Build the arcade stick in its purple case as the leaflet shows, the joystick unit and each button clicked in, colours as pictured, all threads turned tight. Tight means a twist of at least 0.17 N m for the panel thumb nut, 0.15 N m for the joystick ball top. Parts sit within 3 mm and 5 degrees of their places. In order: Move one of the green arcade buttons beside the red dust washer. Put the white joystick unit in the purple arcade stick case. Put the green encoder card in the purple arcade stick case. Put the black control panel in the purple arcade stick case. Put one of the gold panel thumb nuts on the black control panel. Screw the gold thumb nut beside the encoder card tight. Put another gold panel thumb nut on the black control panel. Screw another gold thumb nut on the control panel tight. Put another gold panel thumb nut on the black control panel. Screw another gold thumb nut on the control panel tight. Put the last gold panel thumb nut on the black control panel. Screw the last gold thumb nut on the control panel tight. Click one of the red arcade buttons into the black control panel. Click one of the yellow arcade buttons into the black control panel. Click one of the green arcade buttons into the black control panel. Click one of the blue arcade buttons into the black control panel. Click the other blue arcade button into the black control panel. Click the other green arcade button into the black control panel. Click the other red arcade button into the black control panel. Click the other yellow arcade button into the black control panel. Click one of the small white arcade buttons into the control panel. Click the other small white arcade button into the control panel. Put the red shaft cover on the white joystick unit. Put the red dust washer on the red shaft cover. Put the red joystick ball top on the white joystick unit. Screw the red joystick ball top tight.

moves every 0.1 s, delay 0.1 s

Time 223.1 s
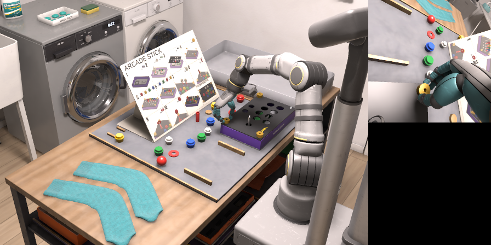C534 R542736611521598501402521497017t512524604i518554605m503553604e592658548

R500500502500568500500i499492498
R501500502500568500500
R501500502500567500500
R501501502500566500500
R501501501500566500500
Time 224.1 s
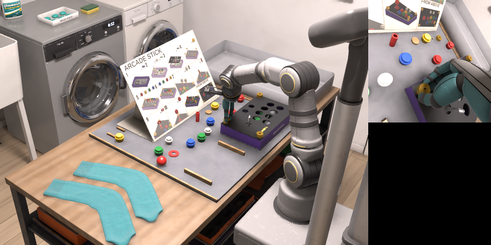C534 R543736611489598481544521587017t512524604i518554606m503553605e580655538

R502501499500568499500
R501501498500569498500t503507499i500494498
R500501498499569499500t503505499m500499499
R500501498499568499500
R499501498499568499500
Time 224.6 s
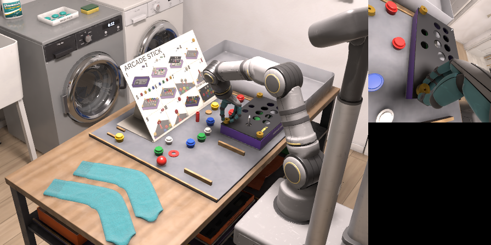C534 R543736611478598502597522496017t512524604i518554605m503553604e571662548

R499501498499566499500t503505499i499496499e491520523
R499501499499549499500t501502500i500498500m500500501
R499501500499527499500t500499500i500501500m500501500
Rt500499500
Rt501498500i500502500m500502500
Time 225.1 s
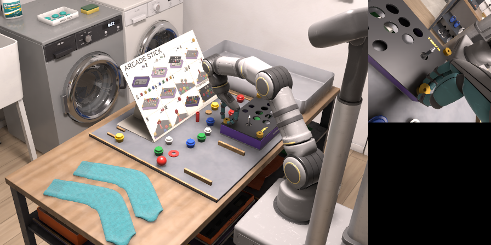C534 R543736611484598514575521437020t512522604i518555606m503554604e569667554

R500500500t501498500i500502500m500503500
Rt501496500i500505500m500506500
Rt500495500i500505500m500506500
Rt500497500
Rm500503501
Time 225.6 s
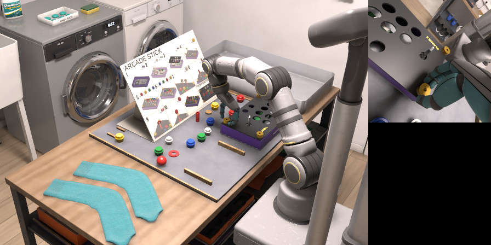C534 R543736611484598514575521437031t512517604i518561606m503560604e569667554

Ri499501500
hold
hold
R501500501500477500500
R501500502500454500500
R501500503500436500500
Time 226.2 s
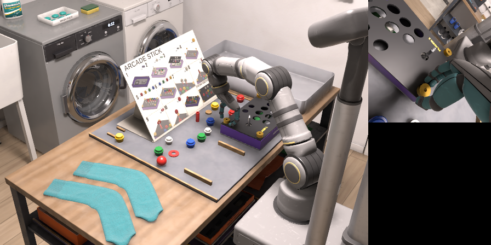C534 R543736611481598510587521456032t512517604i517562606m503562605e569666552

R500499502500432500500
R500499503500432500500
R499499502500432500500
R499500502500432500500
R498500502500432500500
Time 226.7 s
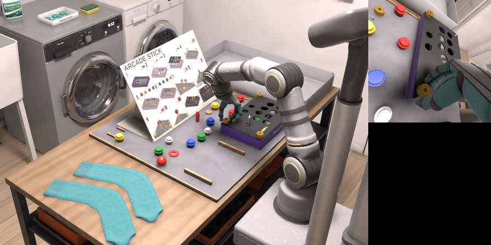C534 R543736611483598487576521562032t512517604i517562606m503562605e576657542

R498500502500432500500
R497499501500432500500
R497500501500432500500
R497499500500432500500
R498500501500433500500
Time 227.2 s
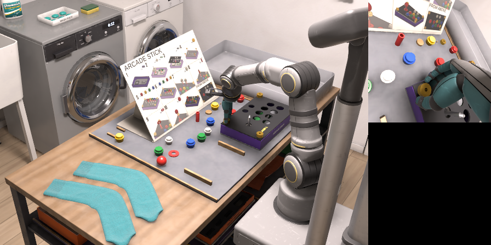C534 R542736611501598479495521598032t512517604i517562606m503562605e584653535

R498499500500434500500e516500509
R499500500500433500500
R499500499500432501500
R498500499500431501500
R498500498499431501500
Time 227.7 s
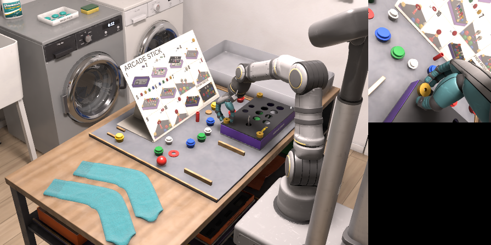C534 R542736611519598492410521538032t512517604i517562606m503562605e591655542

R499500498499431500500
R500500498500431500500
R501500498500432500500
R501500498500432500500
R502500498500432500500
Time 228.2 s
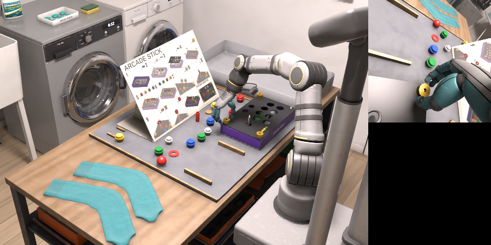C534 R542736611518598511417521449032t512517604i517562606m503562605e594664557

R502500499500432500500
R502500499500432500500
R502500499499432499500
R502500500500432499500
R502500500500435500500t500502500i500497500m500497500
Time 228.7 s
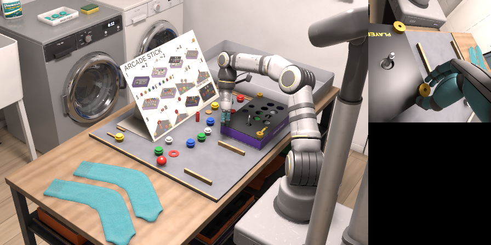C534 R543736611500598521502521402032t512517604i517562606m503562605e588673567

R502500500500453500500t500505500i500494500m500495500
Rm500495500
R500500500500493499500t500504500i500494500m500495500
Rt500501500i500495500m500495500
R500500500500500500500t500503499i500497499m500499499
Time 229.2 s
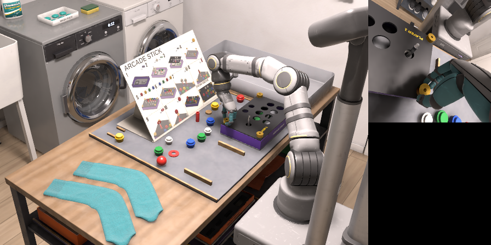C534 R543736610492598519542521412021t513521604i517555606m503554605e585674567

Rt501507498i500495498m500499499
Rt501509498i500495498
R499499501500503500500t501510498i500494498m500498499
R499499500500521500500
R498500500500543500500i500493498
R498500500500561500500i499492498
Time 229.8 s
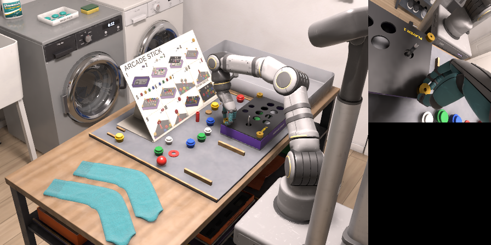C534 R543736611496598521522521405018t512523604i518555605m503554604e586673567

R497500500500567500500t502506499i499494499m500500501
R497500500500568500500e519485487
R498500501500568500500t503507498i500494498m500499500
R498500501500568501500t503506499
R498500502500568501500t503508498
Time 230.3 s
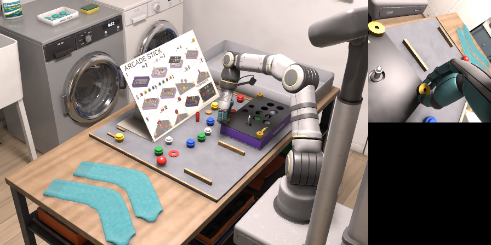C534 R542736611515598515429521432018t511523604i518554605m503553604e593667561

R499500502500568500500t503509498i499494498
R499500503500568500500t504511498i499493499
R500500502500568500500t504510498
R500500502500568500500t504510498i499492498m500498500
R501500502500568500500
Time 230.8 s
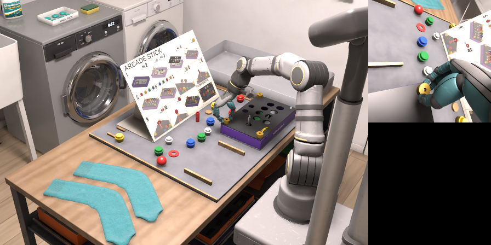C534 R542736611521598496404521517018t511523604i518554606m503553604e592656545

R501501502500568500500
R502501502500567500500
R501501501500566500500
R501500501500566499500
R502500500501567499500
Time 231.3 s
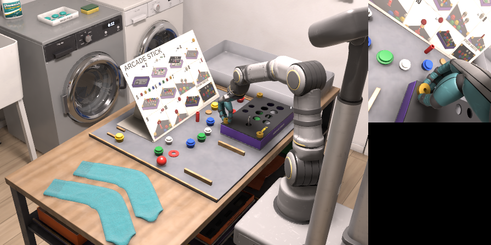C534 R543736611506598479465521591017t512523604i517554605m503552605e586653535

R502501500501568498500
R502501500501568498500
R502501500500568498500
R502500499500568499500
R501500499500568499500e480515524
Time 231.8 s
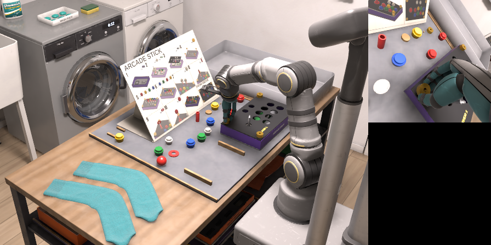C534 R543736611486598483561522576017t512523604i517554605m503552605e578656540

R501500498500568499500
R500501498499569498500
R500501498499569498500
R499501498499568499500
R499501498500566499500t504508498i500493498
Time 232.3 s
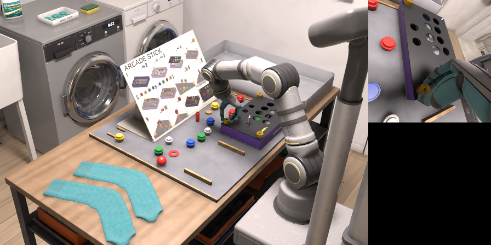C534 R543736611479598504597522485017t512523604i517554605m503552605e570664550

R499500499499549499500t502503499i500497499m500499499
R499500499499527499500t500499500i500501500m500501500
R500500500t500499500
Rt500498500i500502500m500502500
Rt500498500i500502500m500503500
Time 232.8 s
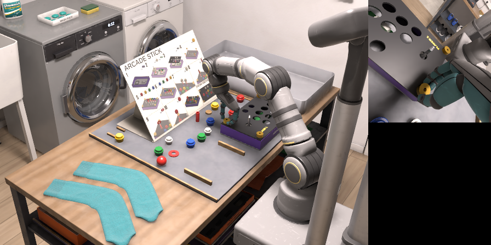C534 R543736611484598514575521437021t511522604i517556605m503554605e568667554

Rt500495500i500505500m500506500
Rt501495500i500505500m500507500
Rt501497500
hold
hold
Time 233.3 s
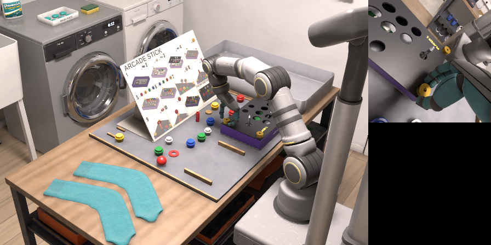C534 R543737611484598514575521437032t512517604i517561605m503561605e568667554

hold
hold
R500500501498481498500
R500500502497462495500e499498496
R499500502497447492500
R499500502498444491500
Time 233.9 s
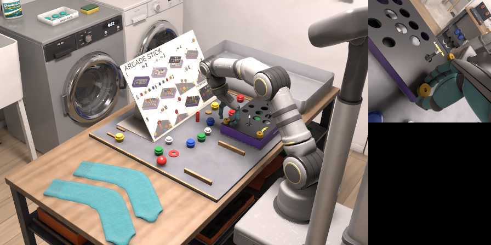C534 R543737611485599505593515468032t512517604i517562605m503561605e568666552

R498500502499444491500
R498500502501444492500
R498500501502444492500
R499500500503444493500
R499500500503444495500
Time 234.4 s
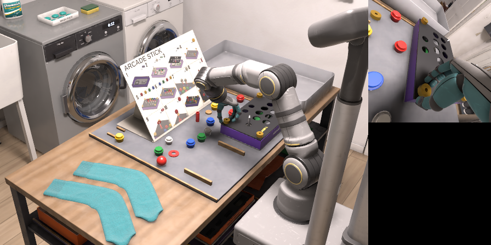C534 R543737611498600499586503551032t512517604i517562605m503561605e571659543

R499500500502444498500
R500500500501444500500
R500500500500444500500
R500500500500444500500
R499500500499445500500
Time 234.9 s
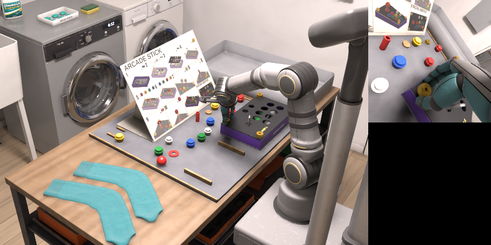C534 R543737611500600500517500599032t512517604i517562605m503561605e583652531

R499500500500452501500
R499499501500461501500
R500499501501467500500
R500499501500468500500
R500500501500467500500
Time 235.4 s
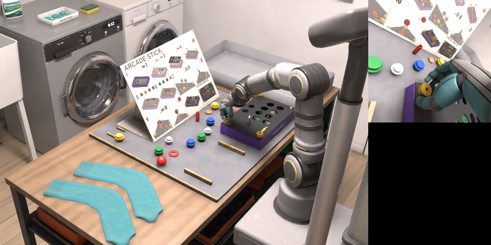C534 R543737611500600500457500590032t512517604i517562605m503561605e588651528

R499500501500467500500
R499500501500465500500
R498499500500458501500
R499499500500450501500
R499499500500445501500e510512538
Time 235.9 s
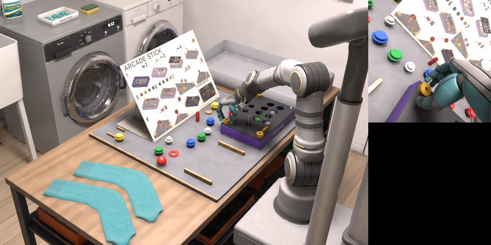C534 R542737611500600499414501551032t512517604i517562605m503561605e590653536

R500500501500443501500
R500500501500443501500
R500500500500443500500
R500500499500444500500
R500501499500447500500t500503501i500497500m501498501
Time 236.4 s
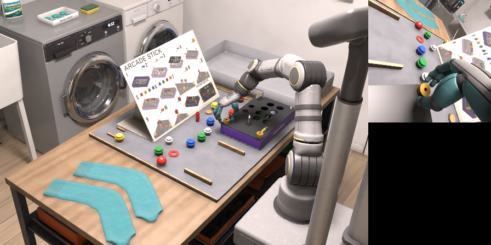C534 R542737611500600500409500459032t512517604i517562605m503561605e592662554

R500501500499464500500t500505501i500494500m501496501
R500500500500482500500t500505500m500496500
Rt500506500i500494500m500494500
Rt500506500i500494500m500494500
Rt500501500i500494500m500495500
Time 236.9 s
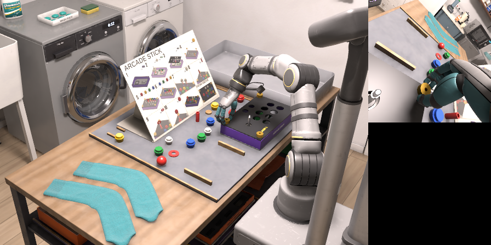C534 R543737611500600500421500439021t512522605i518555606m503555606e591667561

Ri500499500m500494500
Rt501500499m500494500
Rt501505499i500496499m500499500
Rt502513497i500491497m500498498
Rt502519495i500487496m500496497
hold
R500500500500502499500t502518495
R500500500500512499500
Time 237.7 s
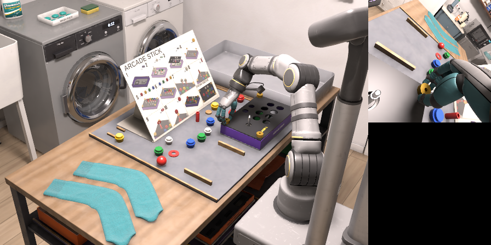C534 R542737611500600500421500439017t512523605i519552606m503552605e591667561

R500500500500524500500t503518495i498488496m501495498
R500500500500534500500i498488496
R500500500500537500500t504519494i498487495
R500500500500537500500t504521493i499486495m500494497
R500500500500537500500t505523492i499484494m500493497
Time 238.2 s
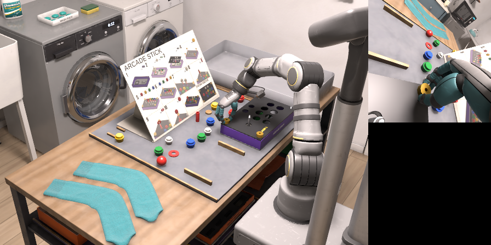C534 R542737611500600500403500475017t511523605i517552606m504552605e592660551

R500499500500537500500
R499499500500537500500
R499499500500537500500
R499499500500537500500
R500500500500536500500
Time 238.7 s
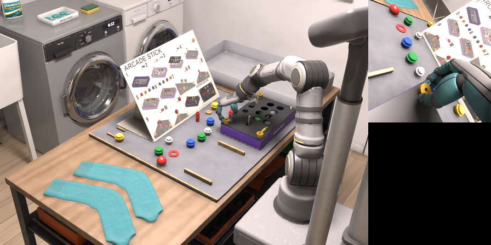C534 R542737611500600500407500537016t512523605i517553606m503551605e591654539

R500500500500536500500
R500500500500536500500
R500500500500537499500
R500500500500535499500
R499500500500533499500
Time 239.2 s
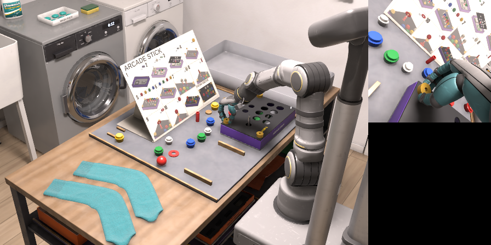C534 R543737611500600499441501581016t512524605i517553606m503551605e588651530

R499500500500531500500t503521493
R499500500500531500500
R499500500501532500500
R499499500501534499500
R499499501501536499500
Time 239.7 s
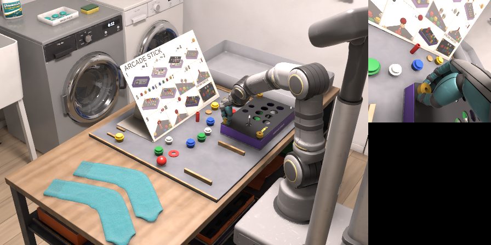C534 R543737611499600499480500598016t512524605i517553606m503552605e586651528

R500499501500537499500
R500499501500537499500
R499499501500537499500
R499499500501533499500
R500499500501521499500
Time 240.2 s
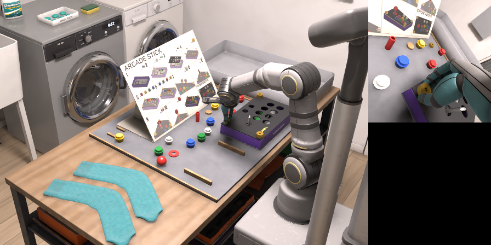C534 R543737611499600500535501594016t511523605i517553606m503552605e580653533

R500499500
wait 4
Rt507522493
R501499500
hold
hold
R501499500499510500500
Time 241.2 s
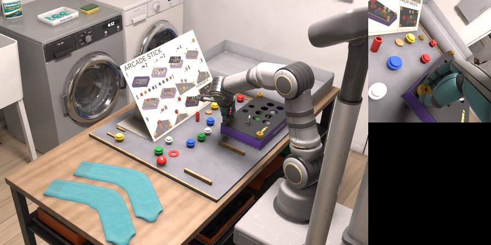C534 R543737611500600501547499588016t510523605i517553606m503552605e579654534

R501499500499518500500t508522493
R500499500500525500500
R500499500500526500500
R500499500500526500500
R501499499500526500500e489510516
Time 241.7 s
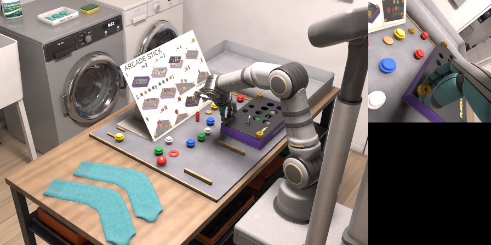C534 R543737611500600500570500572017t512523605i518552606m503553605e574657539

R501499498500526500500
R501499498500526500500
R501499498500526500500
R501499498500525500500i499486495m500490496
R501499498500518500500
